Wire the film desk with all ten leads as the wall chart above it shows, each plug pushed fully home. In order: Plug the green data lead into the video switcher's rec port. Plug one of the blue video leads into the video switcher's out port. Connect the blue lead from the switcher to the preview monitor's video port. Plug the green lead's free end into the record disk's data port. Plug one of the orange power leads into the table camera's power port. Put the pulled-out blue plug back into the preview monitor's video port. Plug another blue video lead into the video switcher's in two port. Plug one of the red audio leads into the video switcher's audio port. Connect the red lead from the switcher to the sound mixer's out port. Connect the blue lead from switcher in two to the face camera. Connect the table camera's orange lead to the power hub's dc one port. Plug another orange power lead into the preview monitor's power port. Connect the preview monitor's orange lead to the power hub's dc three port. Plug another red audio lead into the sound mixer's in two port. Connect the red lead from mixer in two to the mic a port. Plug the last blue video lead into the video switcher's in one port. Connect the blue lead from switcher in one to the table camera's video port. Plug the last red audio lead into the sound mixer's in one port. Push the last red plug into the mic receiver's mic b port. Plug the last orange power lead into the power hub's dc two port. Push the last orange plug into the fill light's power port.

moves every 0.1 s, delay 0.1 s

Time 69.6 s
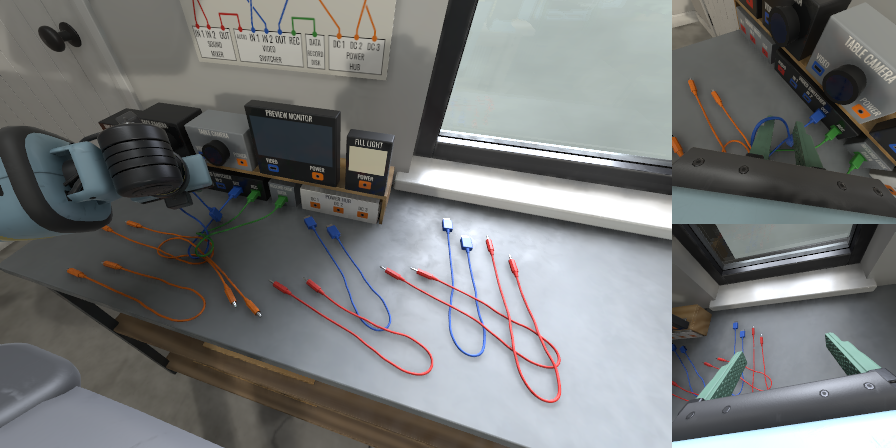C546 R610542290510571570599500485110e640535191 L420581355462571560584499555027e374550287 E517546

L451491496499471501500
L452492496500472500500e497493497
L452503497500473500500
L453519497500475500500
L465533499500483500500
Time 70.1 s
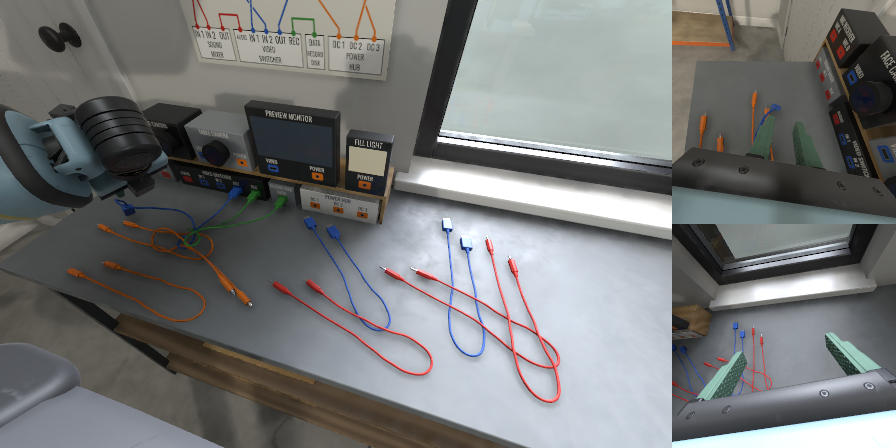C546 R610542290510571570599500485110e640535191 L395584353438571534548499588027e372549284 E517546

L479541501500491501500
L490538502500496501500
L495530502500499500500
L498518502
hold
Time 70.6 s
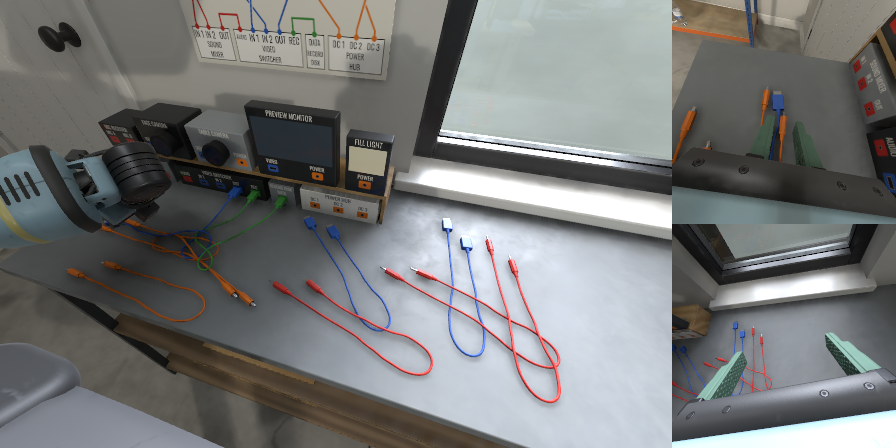C546 R610542290510571570599500485110e640535191 L390599354436570530543500590027e372553283 E517546

hold
hold
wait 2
L500501500500499500500
L500502500500496500500
L501504500500494500500
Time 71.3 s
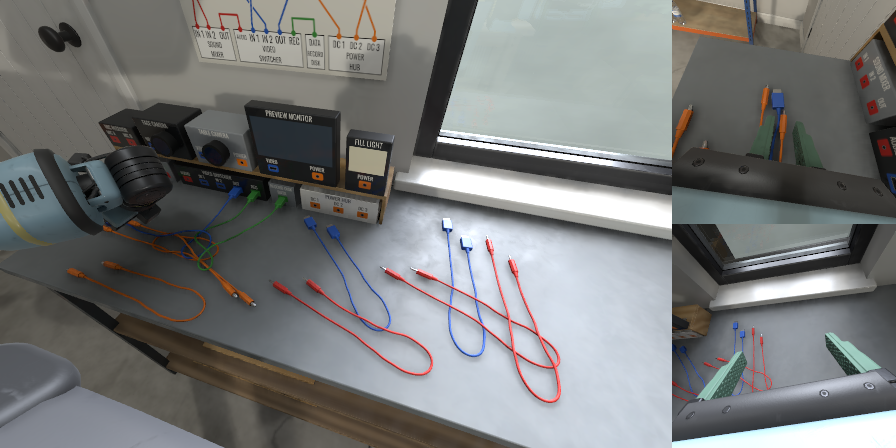C546 R610542290510571570599500485110e640535191 L390600354435571529540499591027e372554284 E517546

L501504500499494500500
L500505500499495500500
L499505500
L498505500500499500500
L498505500
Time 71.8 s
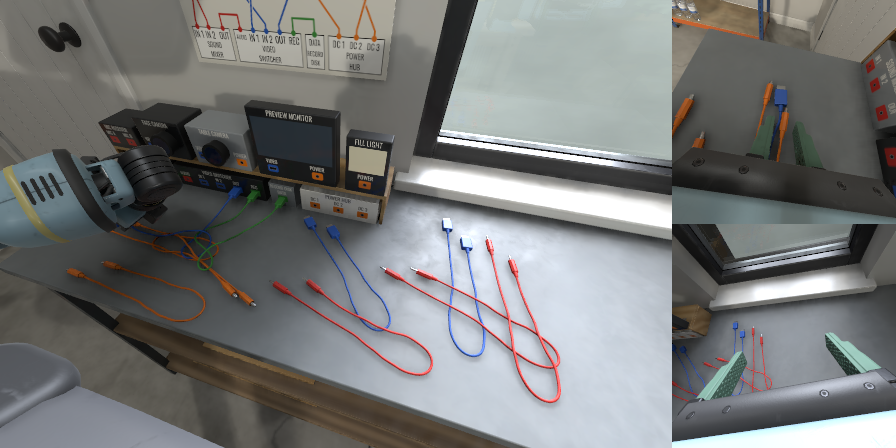C546 R610542290510571570599500485110e640535191 L390602354434571524534500594027e374556286 E517546

L499505501
L498504501e500497501
L497504501
L496504501
L496504501
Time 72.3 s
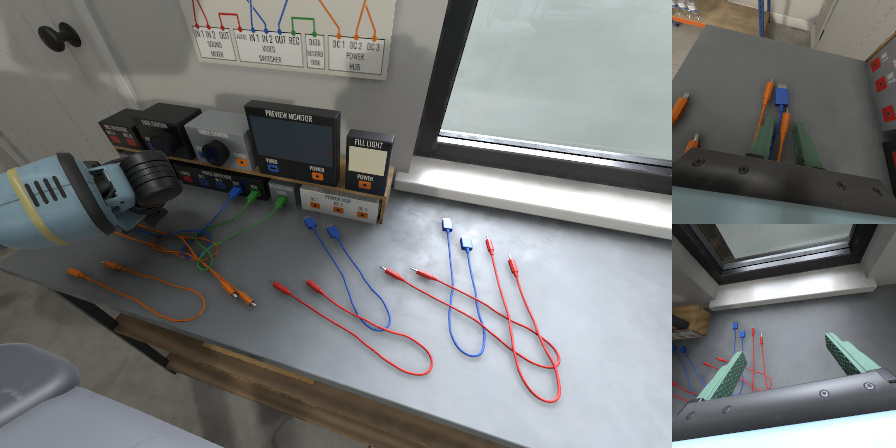C546 R610542290510571570599500485110e640535191 L389604355434571524534500594027e374555286 E517546

L496503502
L500500500
hold
hold
hold
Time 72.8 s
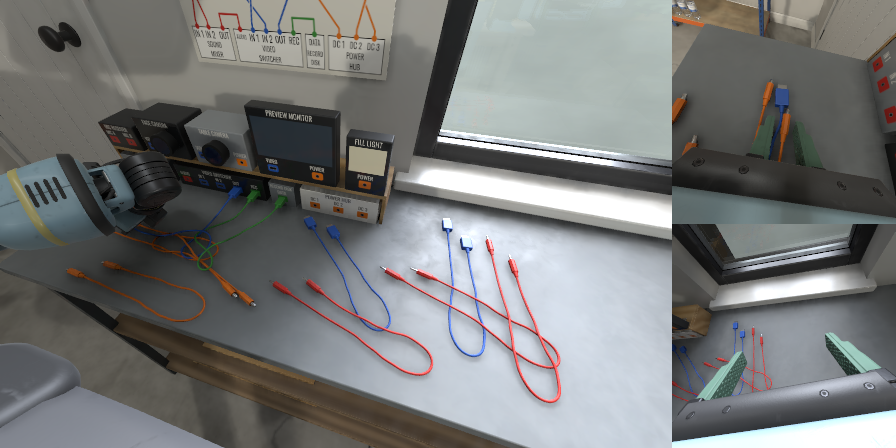C546 R610542290510571570599500485110e640535192 L389605355434571524534500594027e374555286 E517546

hold
hold
L500500501500500500473
hold
hold
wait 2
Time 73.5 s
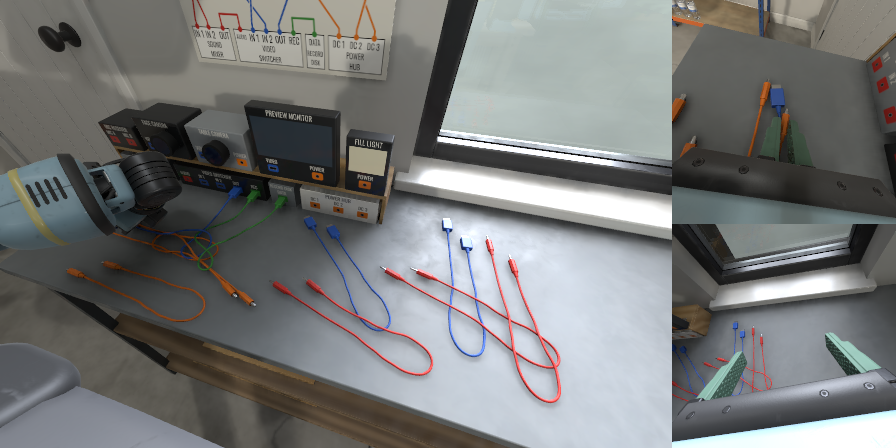C546 R610542290510571570599500485110e640535191 L389605355434571524534500594010e374555286 E517546

hold
L501496499
L503484499
L506471499500501500500
L511461498500505500500
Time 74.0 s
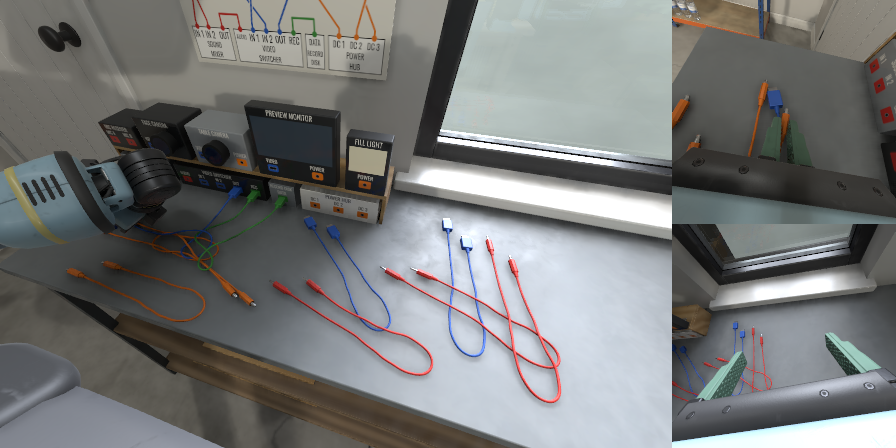C546 R610542290510571570599500485110e640535191 L390598355434571524534500594010e374554286 E517546

L517458498500510500500
L525464500500517500500
L530475503500523501500
L530486504500525501500
L530493504500526500500
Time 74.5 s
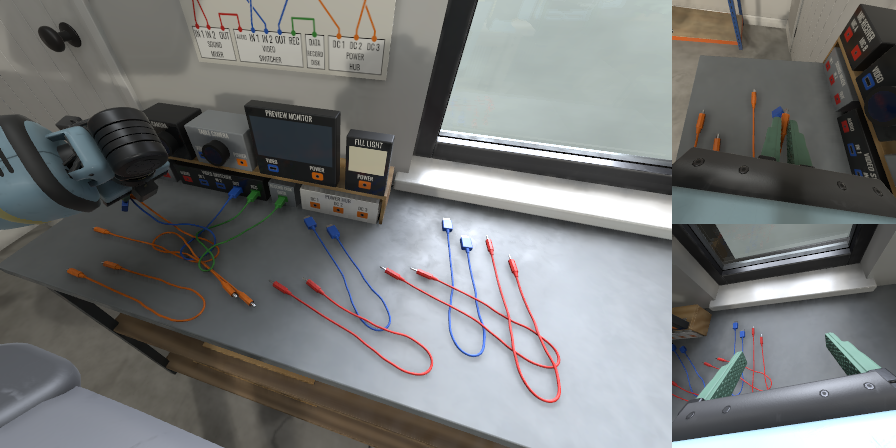C546 R610542290510571570599500485110e640535191 L404582355445570545564500577010e372550285 E517546

L530496503500526499500e495493494
L530497502500526499500
L530497502500526500500
L531497502500526500500
L531496502500526500500
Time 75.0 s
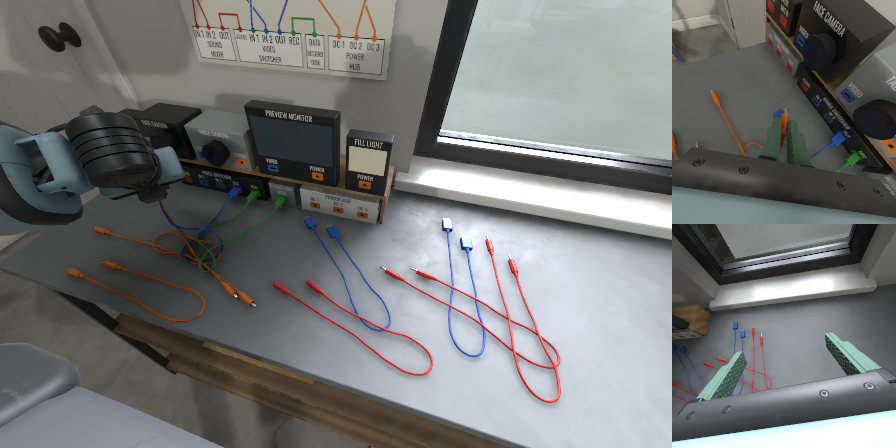C546 R610542290510571570599500485110e640535191 L420580357473571565593500538010e369547281 E517546

L531496501500526500500
L531496501500525500500
L531496502500525499500
L532497504500525499500
L531499508500524500500
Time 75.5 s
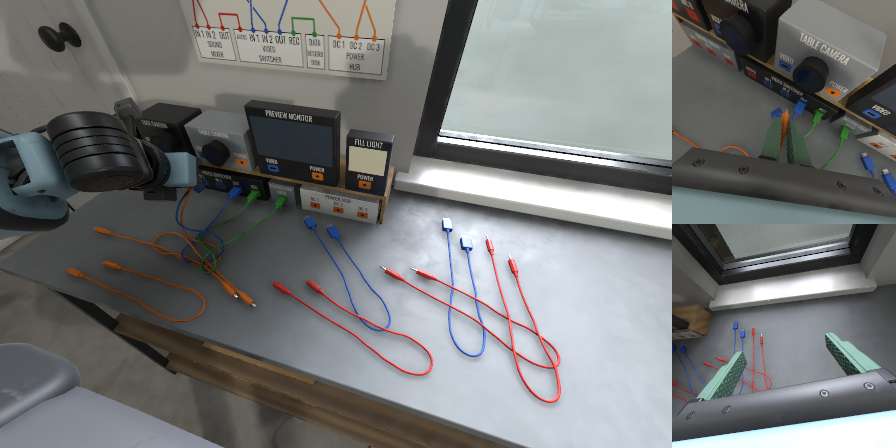C546 R610542290510571570599500485110e640535191 L435578357503571570600500496010e368547280 E517546

L527503515500519500500e509503511
L522506521500513500500e512503515
L514507521500507500500
L507506516
hold
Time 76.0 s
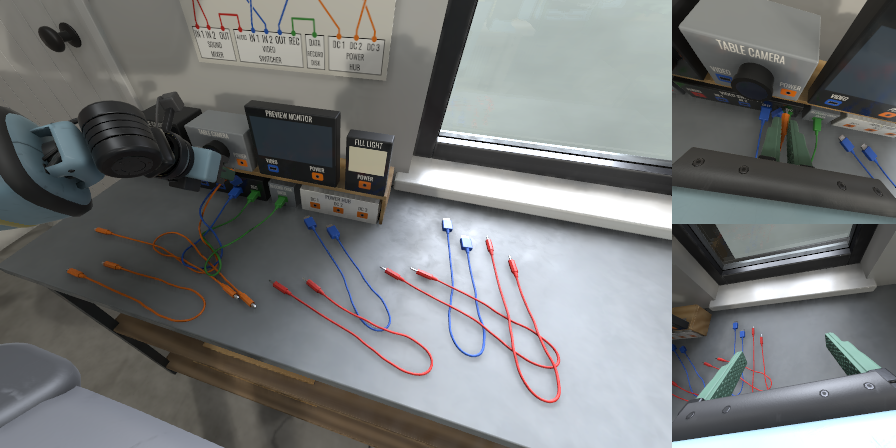C546 R610542290510571570599500485110e640535191 L447581367521571567595500470010e373549286 E517546

L500500502
hold
hold
hold
L500499502500499500500
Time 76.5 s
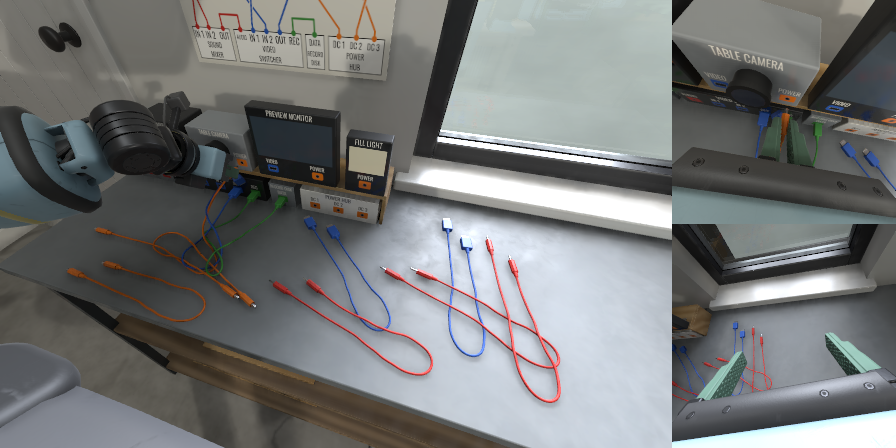C546 R610542290510571570599500485110e640535191 L448581368521571567595500470010e373549287 E517546

L501499505
L501500506
L501500505499500499500
L501500505
L502499505
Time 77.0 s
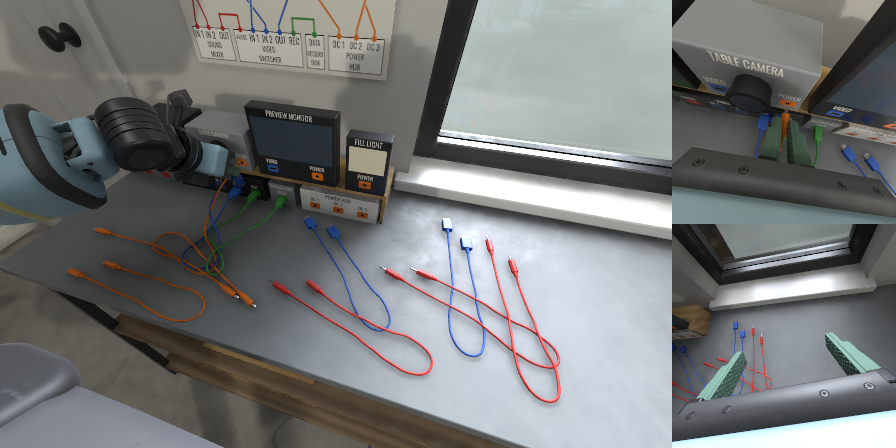C546 R610542290510571570599500485110e640535191 L448581370521572567596499471010e375550288 E517546

L502500505
L502500505
L502500505
L502500506
L502500507501500500500
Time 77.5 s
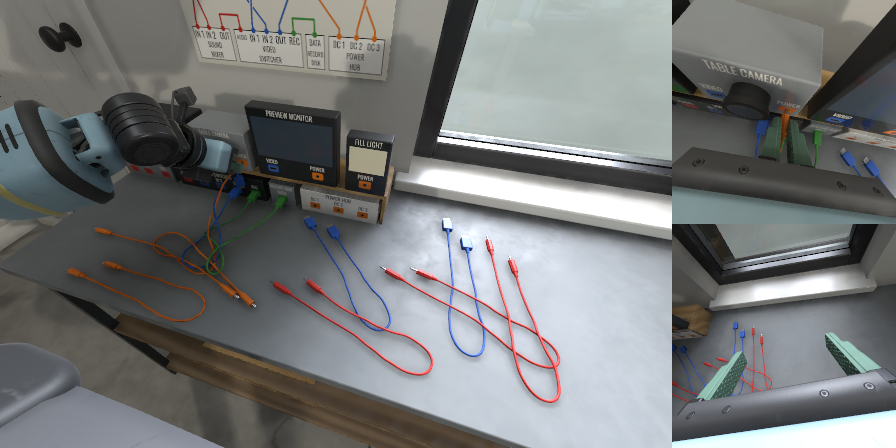C546 R610542290510571570599500485110e640535192 L449581373521572566596499471010e377550290 E517546

L502500508
L503500509
L503500510
L503500511
L503499510
